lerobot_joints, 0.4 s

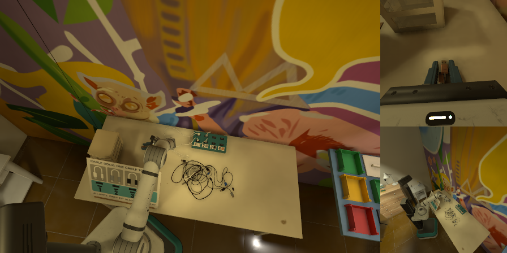R joints -24 69 82 68 62 34, 521 406 760, -39 72 -57, 88 48 0, 22. Torso joints 511. Base. Camera 173 -166 2194, 41 26 -87, 62 -78 6
{"j1.pos": -24.1, "j2.pos": 68.5, "j3.pos": 82.1, "j4.pos": 67.8, "j5.pos": 62.1, "j6.pos": 33.7, "grip.pos": 20, "t1.pos": 510.7, "forward.pos": 0.0, "left.pos": 0.0, "turn_left.pos": 0.0}

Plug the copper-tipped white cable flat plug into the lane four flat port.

{"j1.pos": -24.2, "j2.pos": 68.9, "j3.pos": 81.9, "j4.pos": 67.9, "j5.pos": 62.0, "j6.pos": 33.6, "grip.pos": 20, "t1.pos": 510.7, "forward.pos": 0.0, "left.pos": 0.0, "turn_left.pos": 0.0}
